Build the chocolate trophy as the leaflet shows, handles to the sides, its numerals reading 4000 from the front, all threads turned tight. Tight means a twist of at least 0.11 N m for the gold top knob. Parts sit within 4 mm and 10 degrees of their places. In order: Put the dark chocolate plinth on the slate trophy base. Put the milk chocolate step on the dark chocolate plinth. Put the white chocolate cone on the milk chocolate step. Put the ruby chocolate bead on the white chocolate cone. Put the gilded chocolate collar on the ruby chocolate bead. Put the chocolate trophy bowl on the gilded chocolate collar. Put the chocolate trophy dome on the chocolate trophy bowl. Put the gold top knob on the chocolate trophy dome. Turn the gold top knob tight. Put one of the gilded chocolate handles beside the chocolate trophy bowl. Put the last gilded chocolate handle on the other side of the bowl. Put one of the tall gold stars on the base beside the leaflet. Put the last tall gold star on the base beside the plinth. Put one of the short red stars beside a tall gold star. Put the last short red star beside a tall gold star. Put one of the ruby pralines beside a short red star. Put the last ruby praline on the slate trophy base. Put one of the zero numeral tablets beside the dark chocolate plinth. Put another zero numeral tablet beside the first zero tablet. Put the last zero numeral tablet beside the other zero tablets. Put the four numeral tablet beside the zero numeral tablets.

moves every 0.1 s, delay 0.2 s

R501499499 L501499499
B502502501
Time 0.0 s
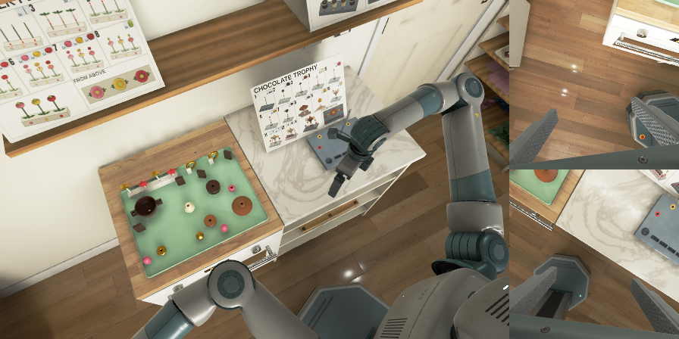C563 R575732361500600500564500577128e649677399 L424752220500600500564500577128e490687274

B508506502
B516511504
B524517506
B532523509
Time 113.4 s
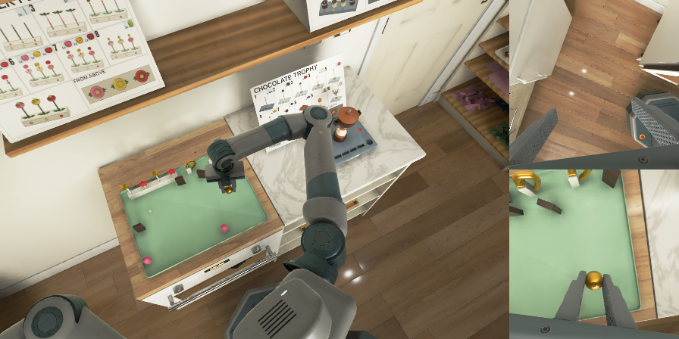C563 R480773372500600499599500511029e555718405 L340752195500600500553500585128e398686256

R550480539501499499500
R551480537500499499500
R552480536
R554481535500499500500
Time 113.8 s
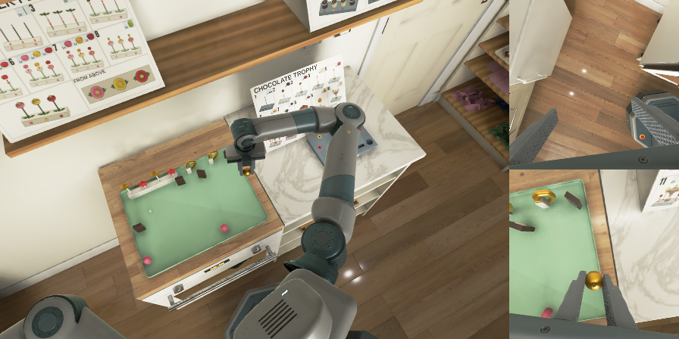C563 R497766387500600500599500513029e578711402 L340752195500600500553500585128e398686256

R555481533
R556480532501499500500
R556480531501499499500e544487475
R556480530501499499500e540490474
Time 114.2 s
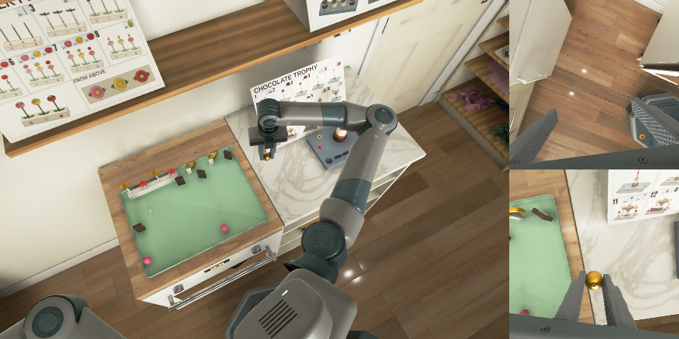C563 R516760400499600499599501514029e599703394 L340752195500600500553500585128e398686256

R556481529e536491474
R557481529500499499500e534492474
R558480529e530493475
R557480529501498500500
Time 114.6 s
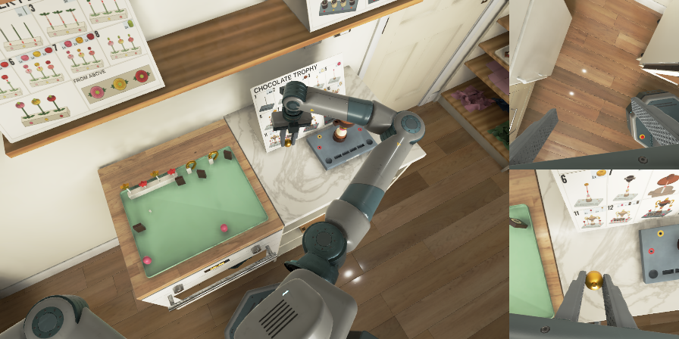C563 R536753410500600500599501515029e614699383 L340752195500600500553500585128e398686256

R557480529
R557480529
R557481529500499499500e515488483
R558481529e512485485
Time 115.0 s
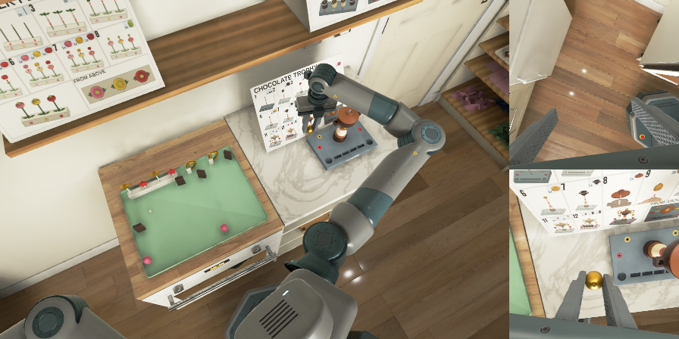C563 R557747421499600500599501517029e625696374 L340752195500600500553500585128e398687256

R557482529e509478486
R557482529501499499500e506480489
R555483528e503486493
R550486526e501494497
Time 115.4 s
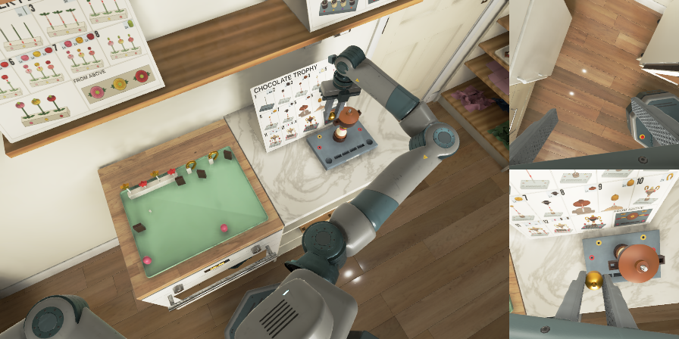C563 R577741431499600499598501518029e630691368 L340752195500600500553500585128e398686256

R539496519
R526505512
R513507506
hold
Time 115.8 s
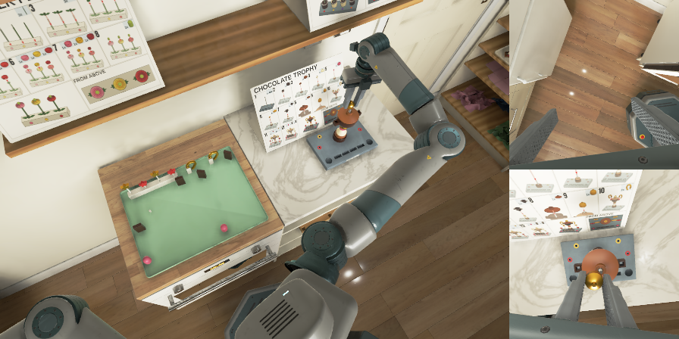C563 R594737440499600499598501519029e631687366 L340752195500600500553500585128e398686256

hold
hold
R500499498
hold
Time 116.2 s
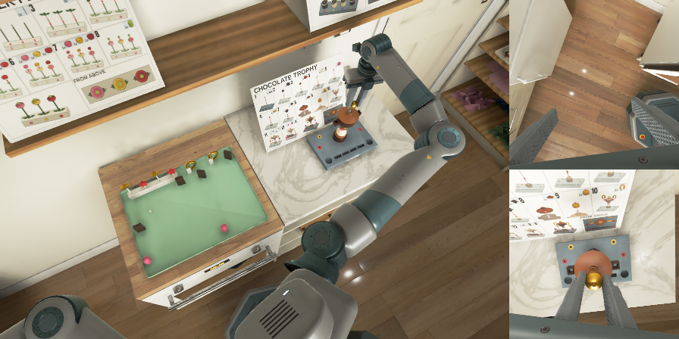C563 R596739441500600500598500519029e631687365 L340752195500600500553500585128e398687256

hold
R500499497
hold
hold
R500498498
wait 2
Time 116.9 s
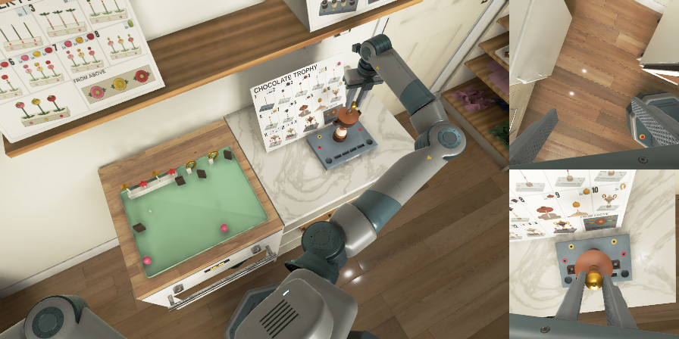C563 R596739441500600500598500519029e632687365 L340752195500600500553500585128e398687256

hold
R500501498
R499504498
R499506499
R500506499
R500505499
R500505499
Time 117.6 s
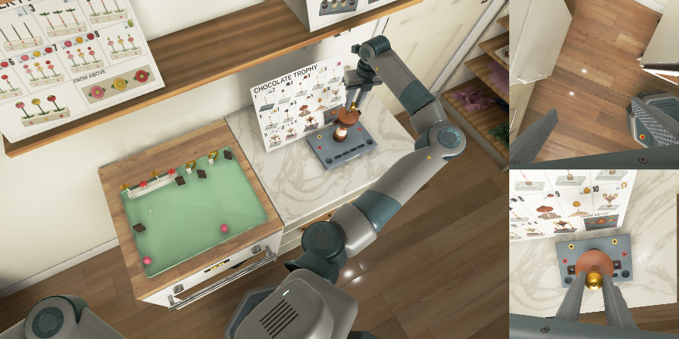C563 R595741441500600499598500519029e632688365 L340752195500600500553500585128e398687256

R500505498
R500506498
R501506498
R501506499
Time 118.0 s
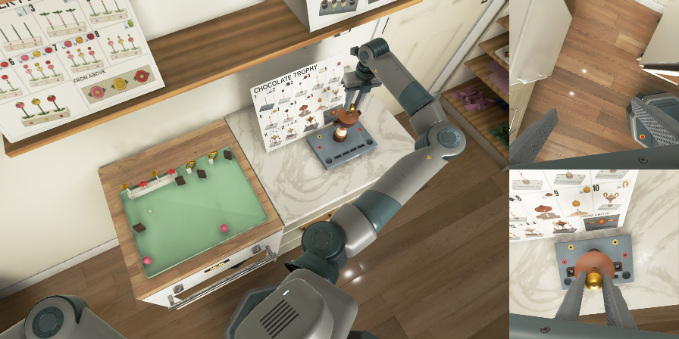C563 R595743441500600499598500519029e632688365 L340752195500600500553500585128e398687256

hold
hold
R500500498
hold
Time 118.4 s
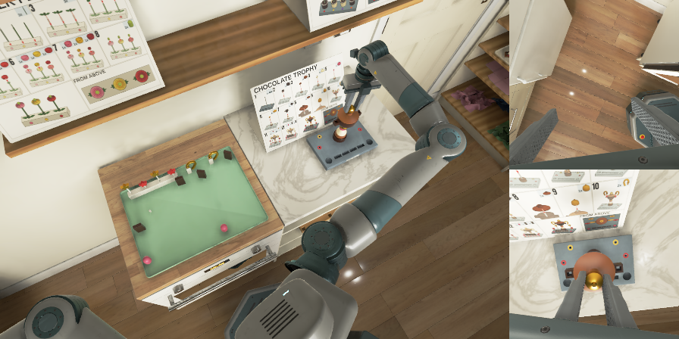C563 R595745441500600500598500519029e632688365 L340752195500600500553500585128e398687256

hold
R500500498500522500505
R500500498500544500500e499500501
R500500498500560500500
R500500498500564500500
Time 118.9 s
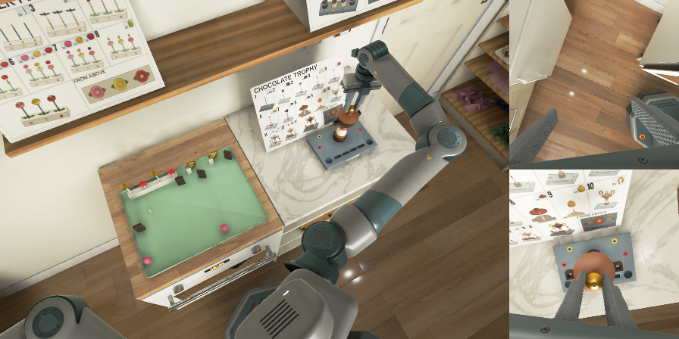C563 R595745441500600500600500505029e632688365 L340752195500600500553500585128e398687256

R500500498500565500500e499496500
R500500498500565500500
R500500498500566500500
R500500498500566500500e498495501
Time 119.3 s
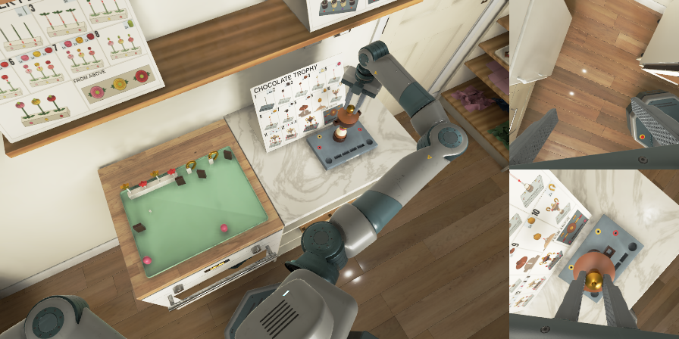C563 R595745441500600500575500434029e632686364 L340752195500600500553500585128e398687256

R499500498500566500500
R499500498499565500500
R499500498499565500500e497495502
R499500499500566500500
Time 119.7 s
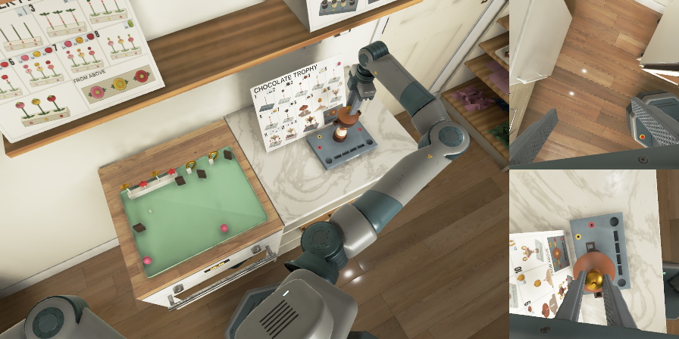C563 R595745441500600500505500400029e632684364 L340752195500600500553500585128e398687256

R499500499500566500500
R499500499500566500500e497494502
R500500499500565500500
R500500499500565500500
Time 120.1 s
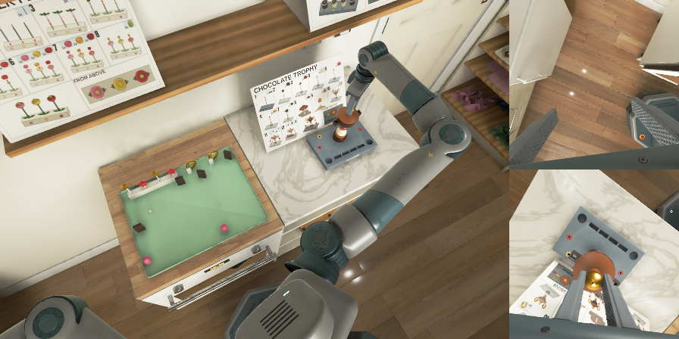C563 R595745441500600500432500427029e631682363 L340752195500600500553500585128e398687256

R500500499500565500500
R500500499500566500500e497492500
R500500499500566501500
R500500499500565501500
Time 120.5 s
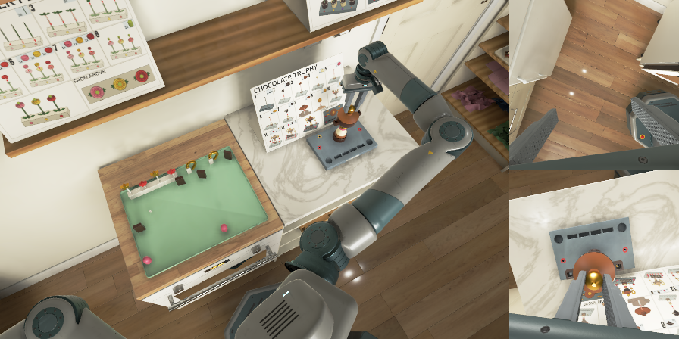C563 R595745441500600500400500497029e631679363 L340752195500600500553500585128e398687256

R500500499500565500500e496491501
R500500499500565500500
R500500499500566500500
R500500499500566500500e495489500
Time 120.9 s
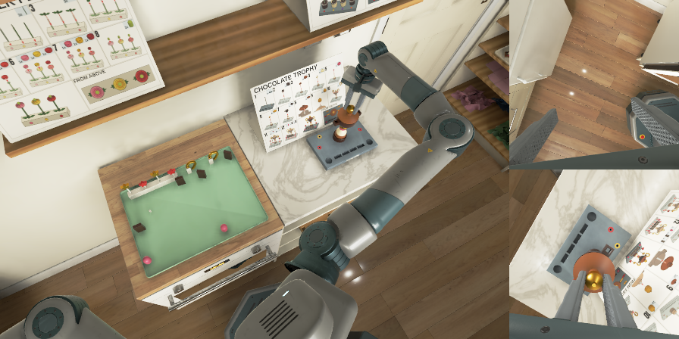C563 R595745441500600500428500570029e630675363 L340752195500600500553500585128e398687256

R500500499500566500500
R500500499500565500500
R500500499500565500500e494487500
R500500499500561500500
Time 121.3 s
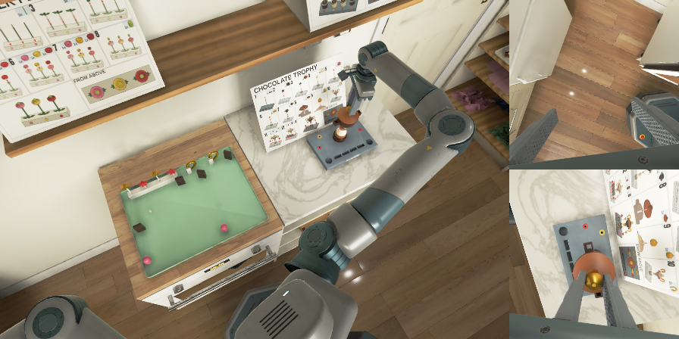C563 R595745441500600500500500600029e628671363 L340752195500600500553500585128e398687256

R500500498500543500500
R500500498500522500500
hold
hold
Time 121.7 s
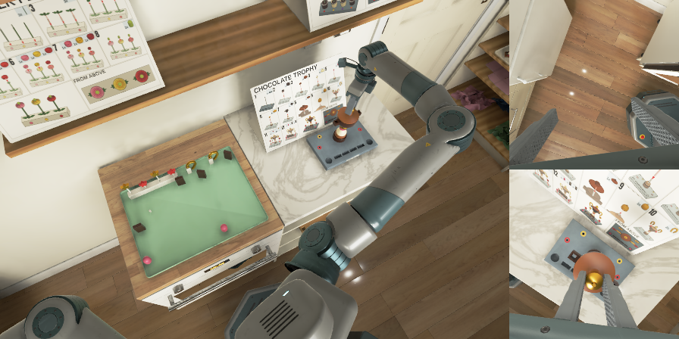C563 R595745441500600500560500580029e626666362 L340752195500600500553500585128e398687256

hold
R500500498500500500511
hold
hold
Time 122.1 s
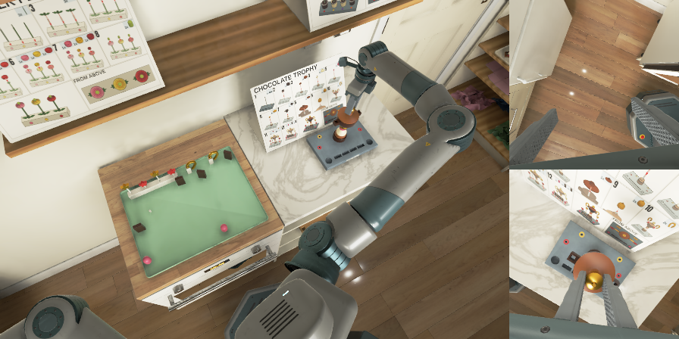C563 R595745441500600500563500578029e626666362 L340752195500600500553500585128e398687256

R500499499
R500499499500496500500
R500499499500478500500
R501499498500457500500e505513502
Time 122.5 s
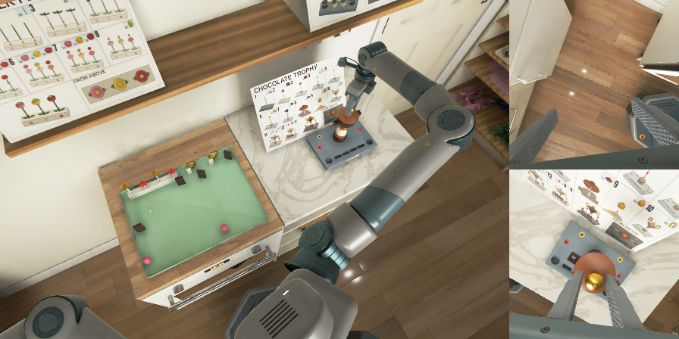C563 R595746441500600500563500578040e626666362 L340752195500600500553500585128e398687256

R501498498501443500500
R501498498501438500500
R500499499500436500500e504515502
R500499499500436500500
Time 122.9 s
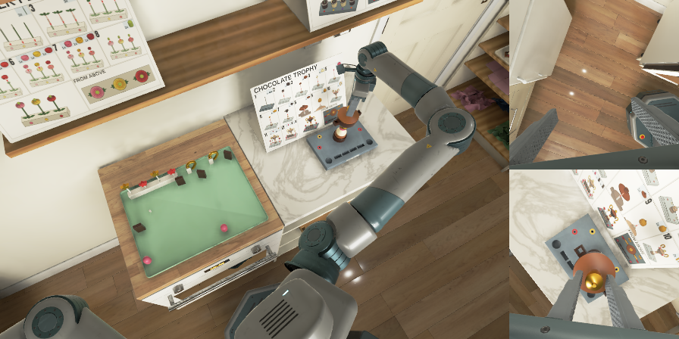C563 R595746441500600500517500599040e628669362 L340752195500600500553500585128e398686256

R500499499500436500500
R501499498500436500500e503514503
R501499498500436500500
R500498498500436500500
